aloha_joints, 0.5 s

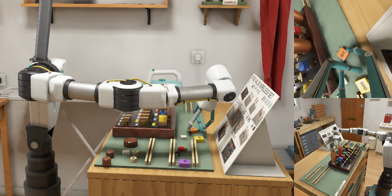R joints 96 21 -85 45 -61 94 -95, 675 -10 32, -27 48 -83, 42 -72 -55, 53, tips 0 54 154, 21 6 204, -22 7 204. Torso joints 238. Base. Camera 610 -1574 527, -8 97 -23, 100 9 1
[1.683, 0.366, -1.490, 0.782, -1.066, 1.647, -1.651, 0.30, 0.000, 0.054, 0.154, 0.021, 0.006, 0.204, -0.022, 0.007, 0.204, 0.238, 0.000, 0.000, 0.000]

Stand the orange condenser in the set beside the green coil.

[1.708, 0.366, -1.483, 0.780, -1.051, 1.669, -1.588, 0.22, 0.000, 0.053, 0.154, -0.001, 0.004, 0.199, 0.001, 0.004, 0.199, 0.238, 0.000, 0.000, 0.000]
